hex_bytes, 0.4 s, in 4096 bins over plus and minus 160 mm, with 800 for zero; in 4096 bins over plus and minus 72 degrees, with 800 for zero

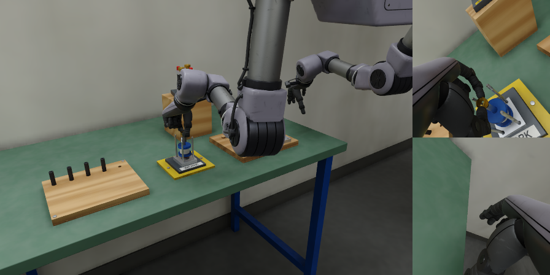R 370 420 1282, 20 97 10, -17 -7 98, 96, tips 15 -12 123, 26 105 124, 5 106 125, -16 106 122, -40 102 103. L -89 405 959, 0 100 0, 52 0 -85, 5, tips 15 -32 108, 22 -60 109, 5 -45 63, -12 -42 56, -28 -39 51. Base. Camera 1365, -1 40 92, 100 3 0

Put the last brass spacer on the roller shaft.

8008008008008008000008008008008008008008008008008008008008008008008007FD876800800800FFF800800800800800800800800800800800800800800800800800800
